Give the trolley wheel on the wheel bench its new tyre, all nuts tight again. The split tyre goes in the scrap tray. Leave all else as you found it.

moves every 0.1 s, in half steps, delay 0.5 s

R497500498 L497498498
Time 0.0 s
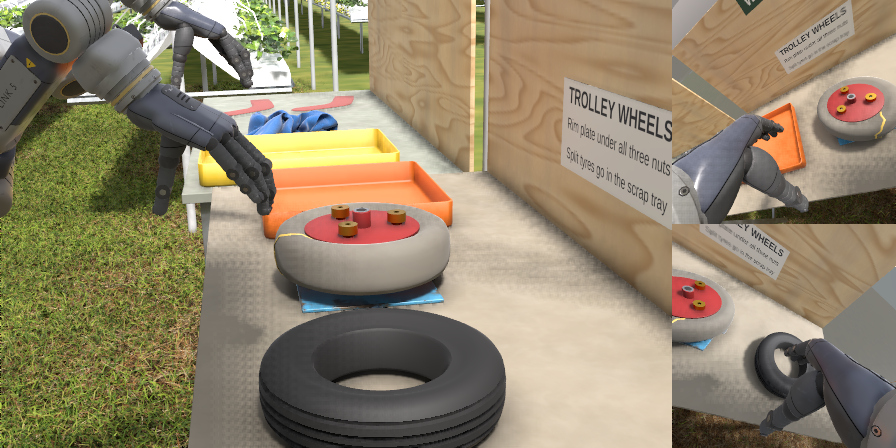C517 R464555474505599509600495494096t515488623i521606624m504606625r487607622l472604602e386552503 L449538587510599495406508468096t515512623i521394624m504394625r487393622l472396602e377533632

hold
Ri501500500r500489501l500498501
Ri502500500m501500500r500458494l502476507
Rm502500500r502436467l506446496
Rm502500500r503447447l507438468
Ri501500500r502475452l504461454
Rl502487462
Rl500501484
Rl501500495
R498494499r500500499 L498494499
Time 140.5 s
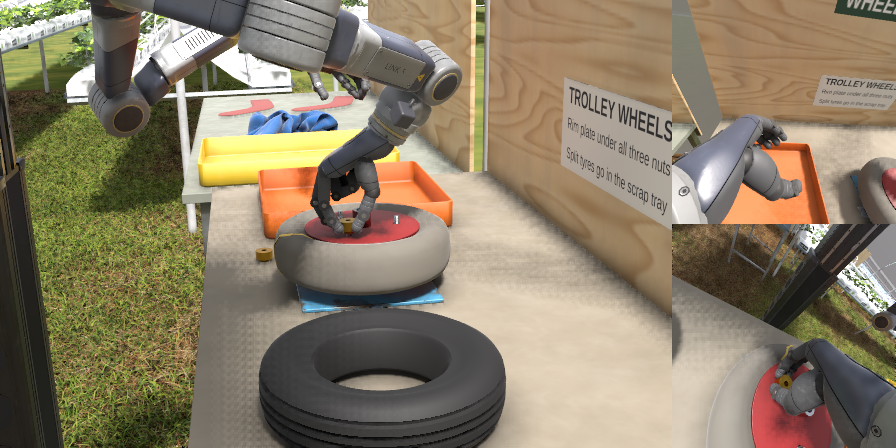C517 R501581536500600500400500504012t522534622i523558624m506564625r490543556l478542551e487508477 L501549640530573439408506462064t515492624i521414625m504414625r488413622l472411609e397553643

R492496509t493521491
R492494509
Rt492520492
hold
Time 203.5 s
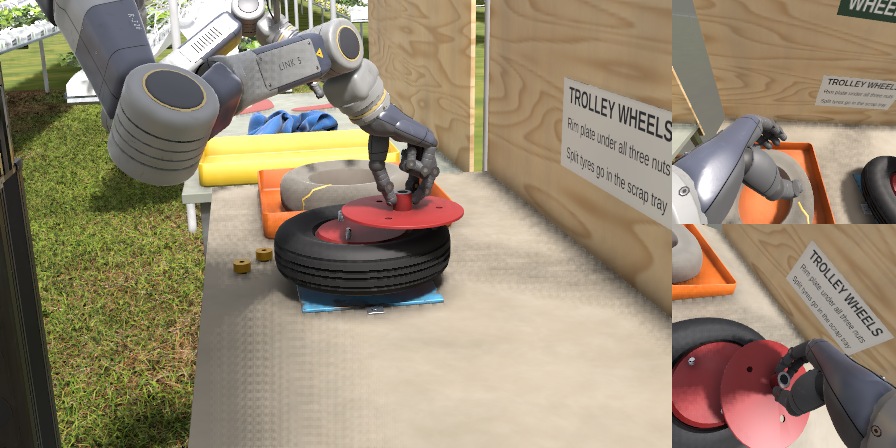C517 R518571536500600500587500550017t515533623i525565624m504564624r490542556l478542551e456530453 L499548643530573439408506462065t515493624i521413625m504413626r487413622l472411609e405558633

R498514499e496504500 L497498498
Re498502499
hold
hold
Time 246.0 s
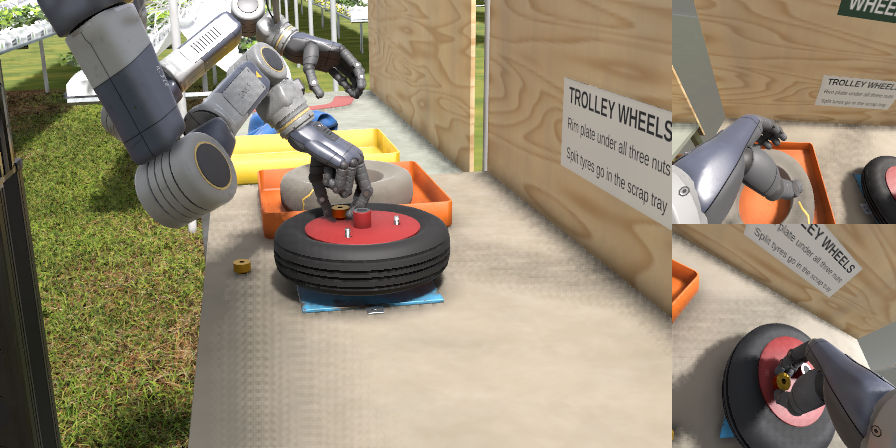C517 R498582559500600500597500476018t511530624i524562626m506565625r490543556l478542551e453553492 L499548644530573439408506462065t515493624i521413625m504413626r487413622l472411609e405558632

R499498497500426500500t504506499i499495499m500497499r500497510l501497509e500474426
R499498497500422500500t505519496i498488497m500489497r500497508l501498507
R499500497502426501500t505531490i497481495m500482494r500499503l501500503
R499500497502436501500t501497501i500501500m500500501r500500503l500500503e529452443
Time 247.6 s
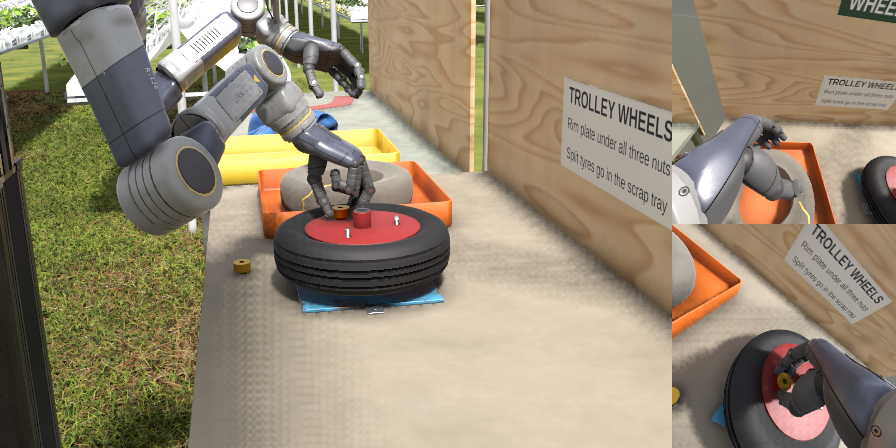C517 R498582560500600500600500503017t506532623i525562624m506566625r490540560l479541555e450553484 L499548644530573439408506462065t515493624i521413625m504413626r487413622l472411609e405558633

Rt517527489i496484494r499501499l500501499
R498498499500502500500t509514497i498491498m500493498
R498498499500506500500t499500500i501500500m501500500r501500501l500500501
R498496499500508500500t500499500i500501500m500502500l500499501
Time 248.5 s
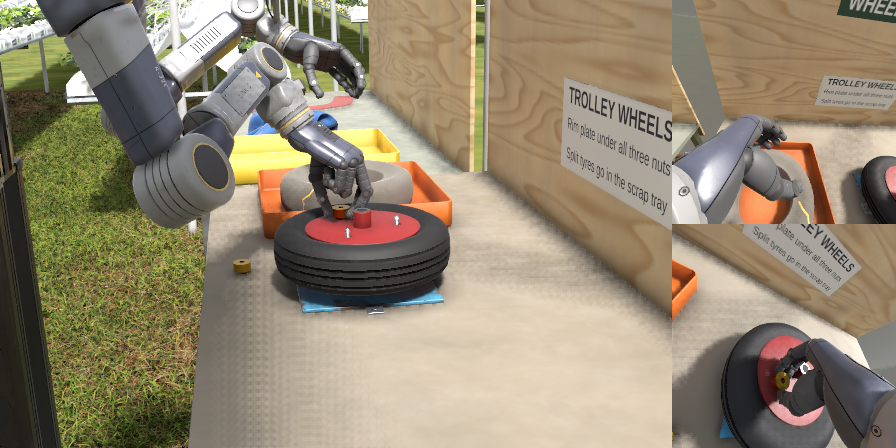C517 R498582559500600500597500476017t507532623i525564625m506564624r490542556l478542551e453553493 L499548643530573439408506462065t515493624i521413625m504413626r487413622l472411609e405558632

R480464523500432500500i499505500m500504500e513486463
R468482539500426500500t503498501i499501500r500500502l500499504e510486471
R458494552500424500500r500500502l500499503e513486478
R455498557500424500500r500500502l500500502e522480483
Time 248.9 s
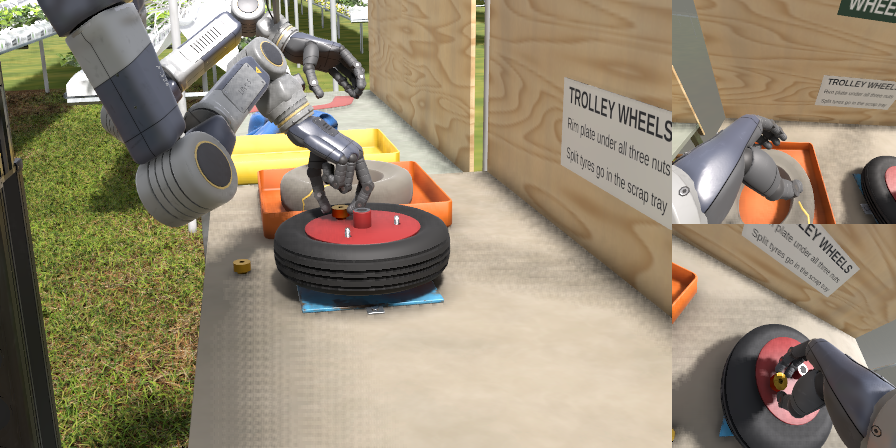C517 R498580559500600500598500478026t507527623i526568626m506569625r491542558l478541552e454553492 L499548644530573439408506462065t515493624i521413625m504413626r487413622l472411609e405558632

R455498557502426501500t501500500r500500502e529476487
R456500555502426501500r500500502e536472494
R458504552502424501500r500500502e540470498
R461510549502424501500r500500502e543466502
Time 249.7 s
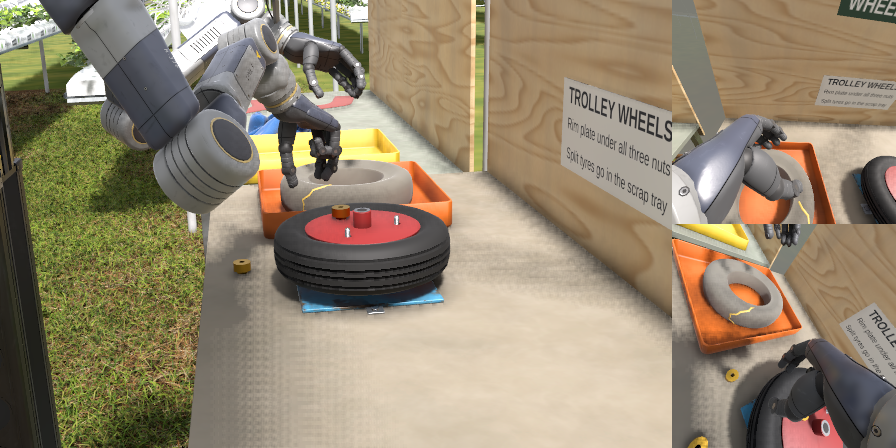C517 R485573577500600499567501574046t514516625i524577626m506577625r490541564l478539559e463545483 L499548644530573439408506462065t515493624i521413625m504413626r487413622l472411609e405558633

R495562504502426501500e520486528
R497566501502428501500e513494540
R498558499503438499500
R498542499501454498500
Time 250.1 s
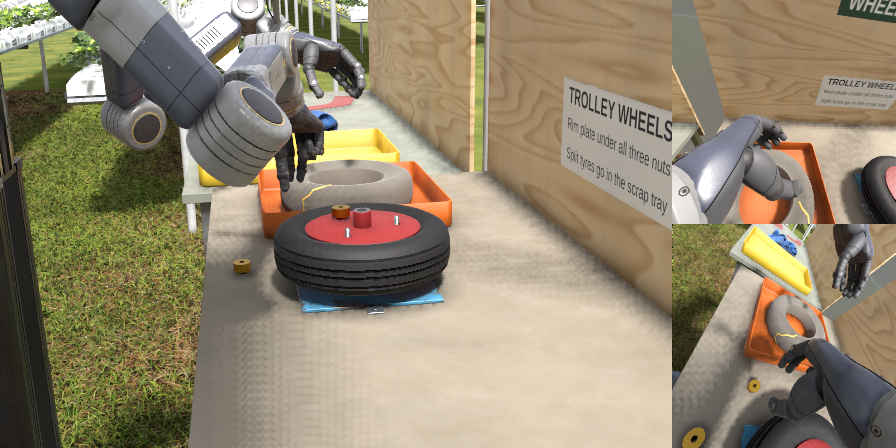C517 R478576586500600499523501597046t515516624i524577626m506577625r490541565l478539559e472537484 L499548644530573439408506462065t515493624i521413625m504413626r487413622l472411609e405558633

R498522499500472500500
R499508497
hold
hold
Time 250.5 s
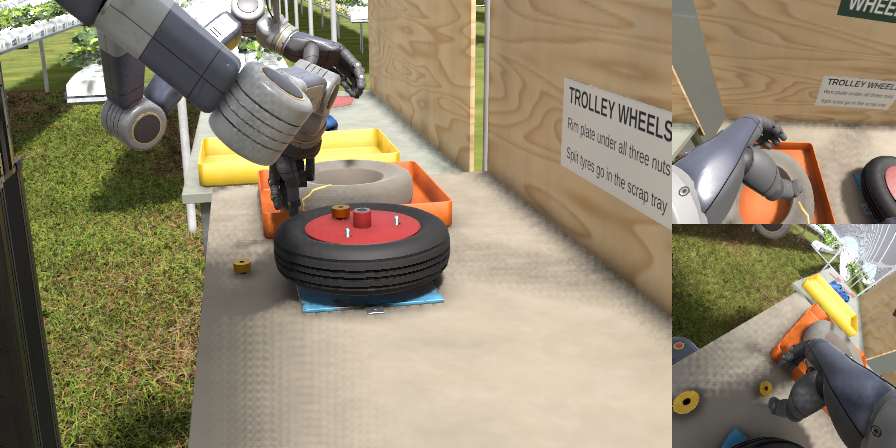C517 R477591588500600499461500592046t515516624i524577626m506577625r490540566l479539559e477533490 L499548643530573439408506462065t515493624i521413625m504413626r487413622l472411609e405558633

hold
R498516499t501503500i500498500m500499500
R498532499t501512498i499494499m500495499r500501498l500500499
R500536500t500505500i500495500m500496501r500501500l500500501
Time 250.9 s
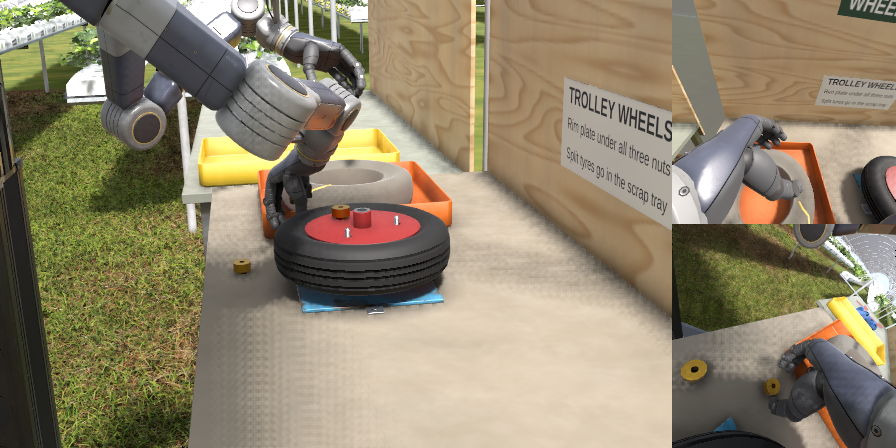C517 R477597589500600500441500581046t515516624i524577626m506577625r490540566l479539559e478534496 L499548644530573439408506462065t515493624i521413625m504413626r487413622l472411609e405558632

R501532498t500506500i500492500m500492501r500500501
R499520497t500508501i500489501m500489501
Rt500501500i500499500m500499500l501500500
Rt501512497i499494498m500494497r500500498l501500498
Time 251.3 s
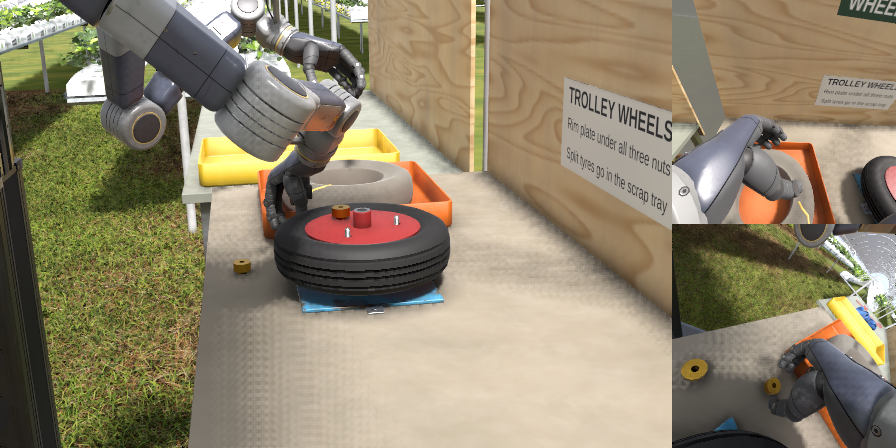C517 R477597588500600500441500581046t515516624i524577626m506577625r490540566l479539559e477534496 L499548643530573439408506462065t515493624i521413625m504413626r487413622l472411609e405558632

Rt502522492i499490496m500490495r500500497
Rt503531488i498483495m499484494r500500497l500500497
Rt503528489r500500497
Rt503527490r500500497l501500497
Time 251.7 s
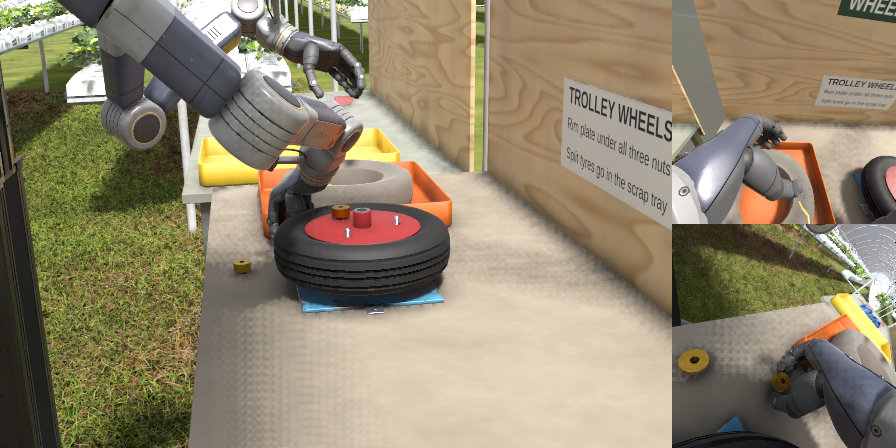C517 R477605588499600500441500581032t515524624i524570625m506571626r490540566l478539560e475537497 L499548644530573439408506462065t515493624i521413625m504413626r487413622l472411609e405558632

Rm500487495r500500497
Rr500500497l501501498
Rt503528489r500500497l500500498
R498496499
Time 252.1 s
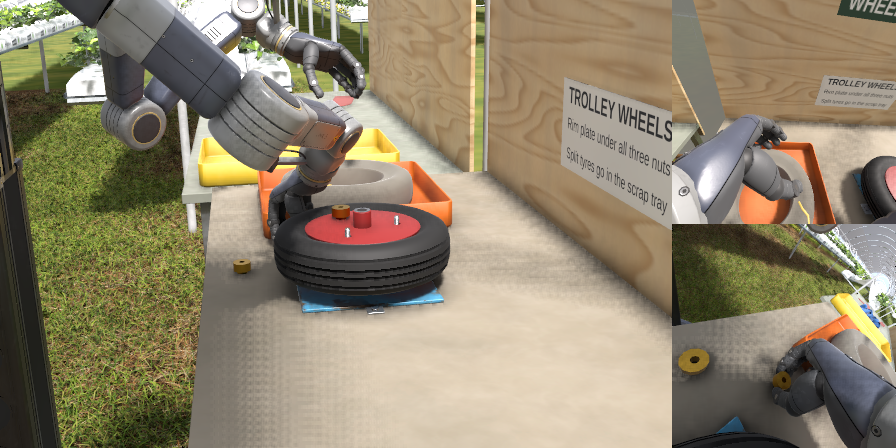C517 R477605588500600500441500581020t516531623i524565625m506566624r490540564l479539558e475537497 L499548644530573439408506462065t515493624i521413625m504413626r487413622l472411609e405558632

R498480499501498498500r500501497l500500498e511488497
R497458498501494498500
R498430496501486498500
R500406496500478500500r499501499l500501499
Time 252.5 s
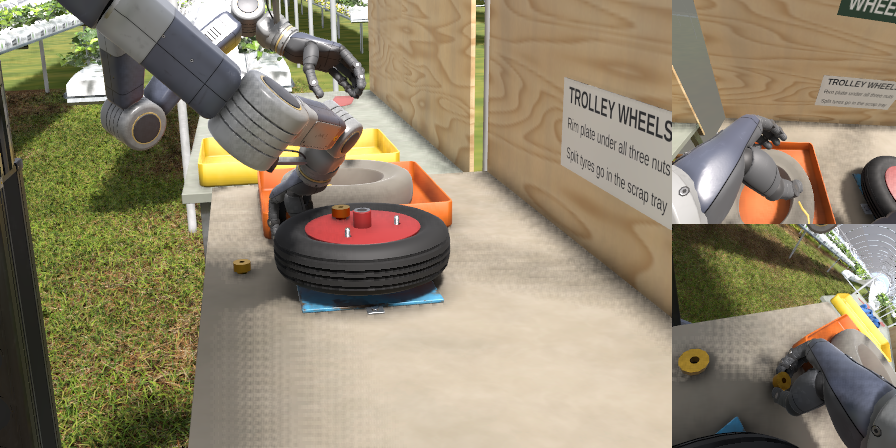C517 R477605588500600500441500581019t515531624i523565625m505565624r490540561l479540555e475537497 L499548644530573439408506462065t515493624i521413625m504413626r487413622l472411609e405558632

R507392492500472500500e537448508
R515392483500470500500e537444508
R541420459500468500500r500502499l500501499e529452498
R566452437499468502500
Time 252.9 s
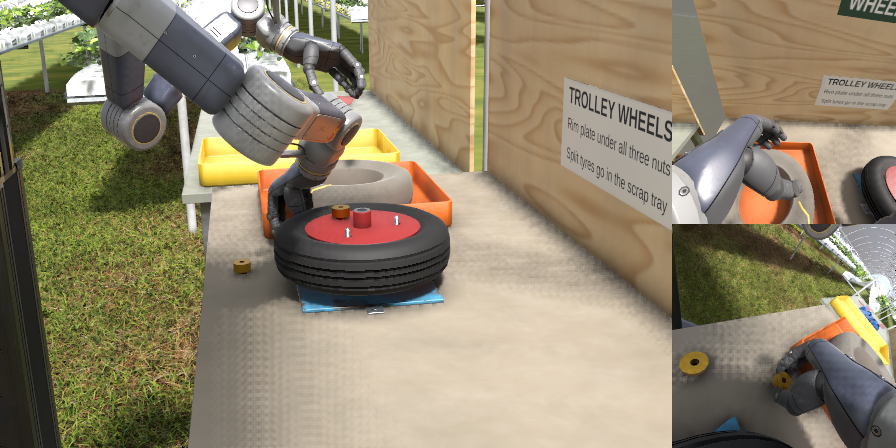C517 R477601589500600500440500580019t515531624i523565625m506565624r490540557l479540552e477535497 L499548644530573439408506462065t515493624i521413625m504413626r487413622l472411609e405558632

R582478425499470502500
R585494420500472500500
R585500420500472500500e512472495
R585500420498474499500e516468505
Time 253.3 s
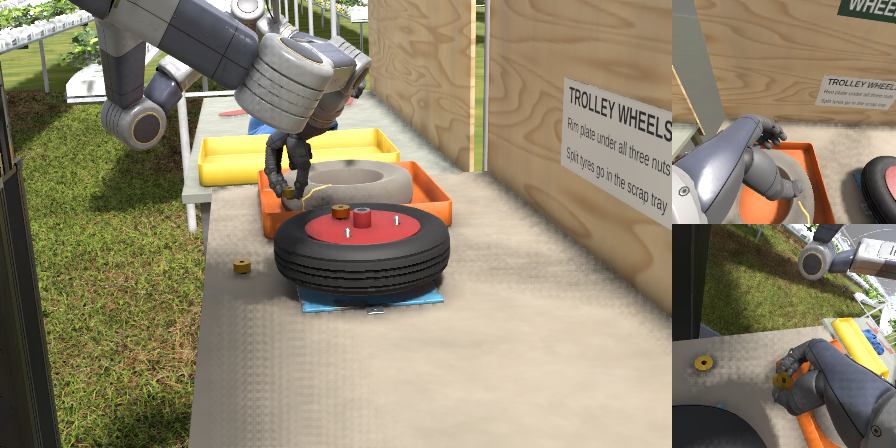C517 R479579587501600500426500567019t515531624i523565625m506565624r490541557l478541552e484525497 L499548644530573439408506462065t515493624i521413625m504413626r487413622l472411609e405558632

R584498422498474499500e514468511
R578498428498474499500e512468519
R560498442498480499500
R540500461498486499500
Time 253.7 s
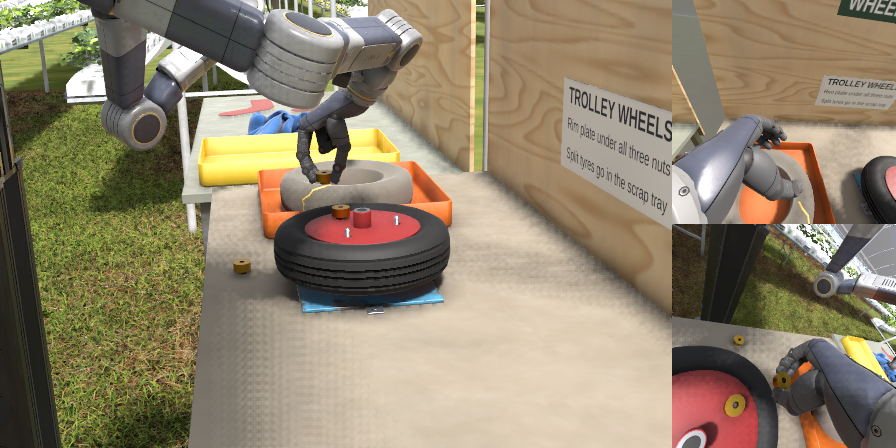C517 R495572572500600501412500548019t515531624i523565625m506565624r490543556l478542551e487519494 L499548643530573439408506462065t515493624i521413625m504413626r487413622l472411609e405558633

R518500481
hold
hold
hold
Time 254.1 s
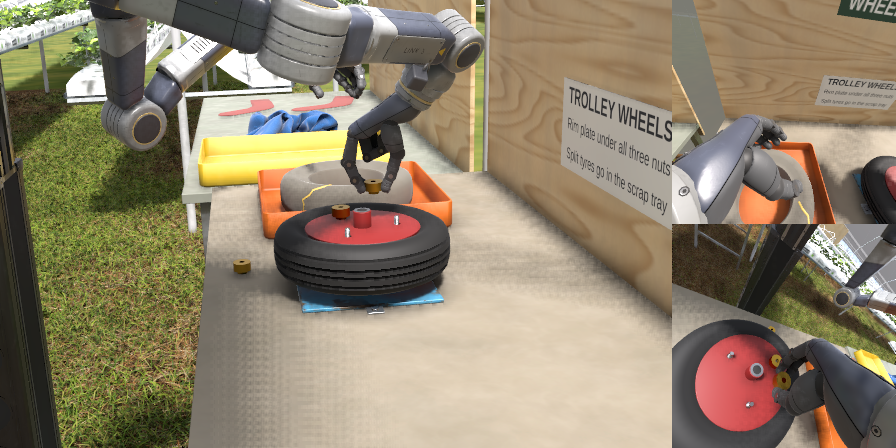C517 R514572555500600501405500530019t515531624i523565625m506565624r490543556l478542551e490512495 L499548644530573439408506462065t515493624i521413625m504413626r487413622l472411609e405558633

R500514496
R500528496
R499528497
R498522499
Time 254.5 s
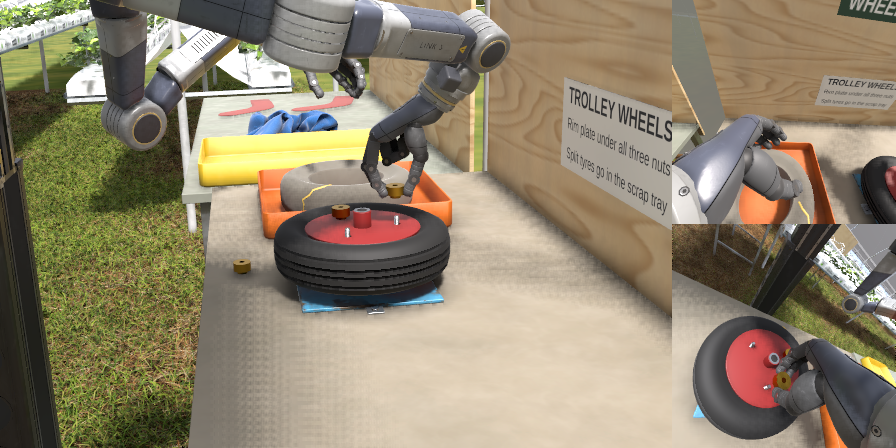C517 R519572550500600500403500524019t515531624i523565625m506565624r490543556l478542551e491510498 L499548644530573439408506462065t515493624i521413625m504413626r487413622l472411609e405558632

R498516499
R497514498
R497514498
R497514498501504498500
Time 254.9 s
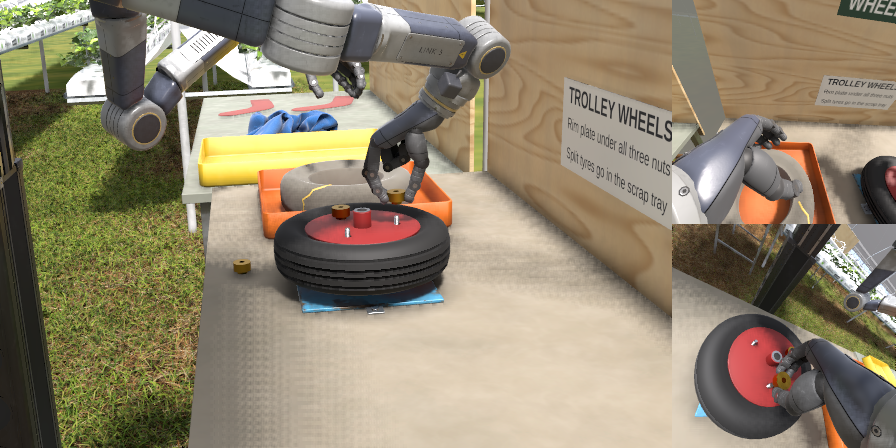C517 R520575550500600500403500524019t515531624i523565625m506565624r490543556l478542551e490511499 L499548643530573439408506462065t515493624i521413625m504413626r487413622l472411609e405558632

R497504498500522500500
R496498500500548500500e492512451
R496498500501580498500
R496498500501606498500
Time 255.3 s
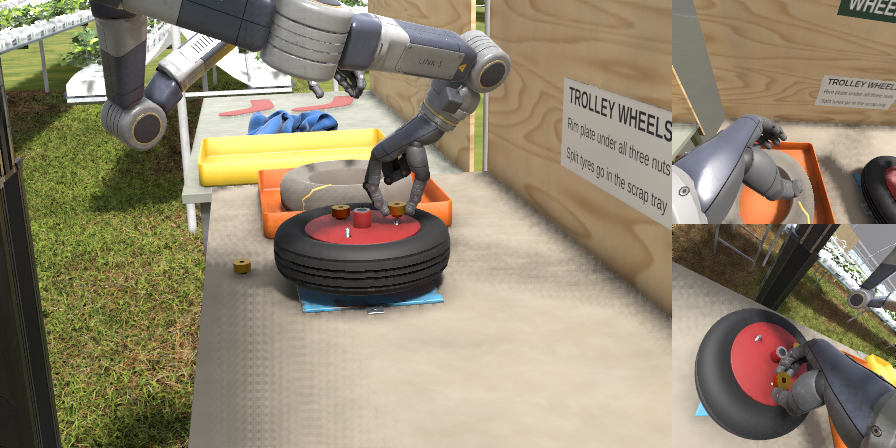C517 R520580550500600500403500524019t515531624i523565625m506565624r490543556l478542551e490513500 L499548644530573439408506462065t515493624i521413625m504413626r487413622l472411609e405558632

R497498501503618499500e443546389
R496496502503618499500
R496496502502612501500e436532420
R498496503502604501500
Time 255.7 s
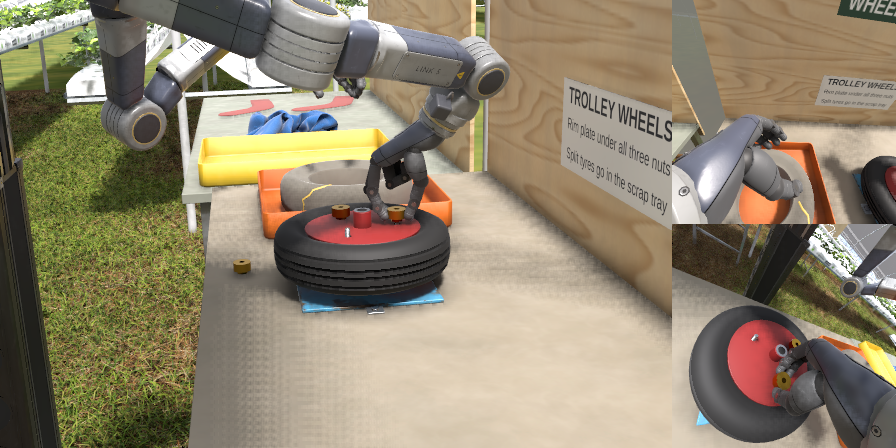C517 R520581550500600499409501541019t515531624i524565625m506565624r490543556l478542551e489515495 L499548644530573439408506462065t515493624i521413625m504413626r487413622l472411609e405558632

R499496502503596499500e443540466
R499496502501592498500e447548487
R500496500500590500500
R500498500500592500500
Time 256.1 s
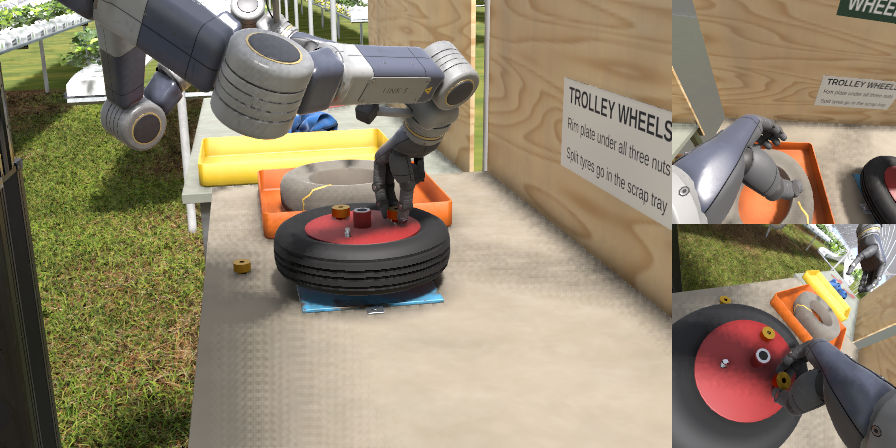C517 R519581550501600499469501595019t515531624i524564625m506565624r490543556l478542551e477524472 L499548643530573439408506462065t515493624i521413625m504413626r487413622l472411609e405558633

R500498500501594498500
R500498500500600500500
R498500499500610500500
R498500499498618499500e517530594
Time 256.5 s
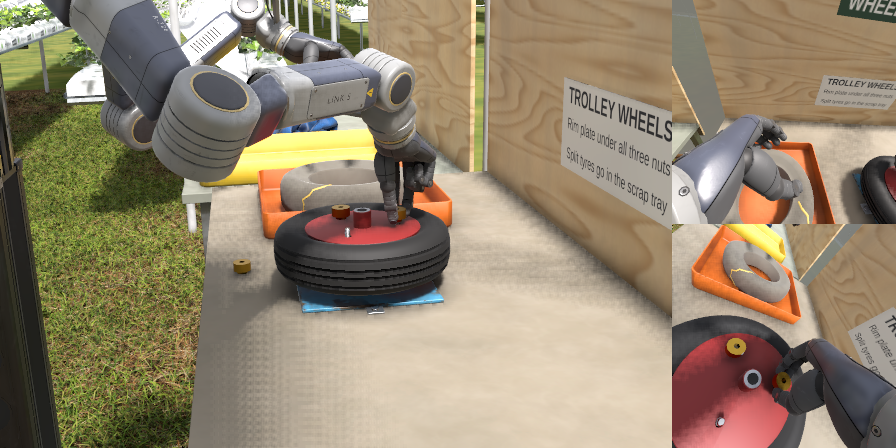C517 R519581550500600500533500594019t515531624i524564625m506565624r490543556l478542551e464533463 L499548643530573439408506462065t515493624i521413625m504413626r487413622l472411609e405558633

R498500499497620501500
R498500499497610501500t502516495i499492498m500493498
R498500499497584501500t500502500i500499500m500499500e541488576
R498500499497544501500t500499500i500502500m500501500
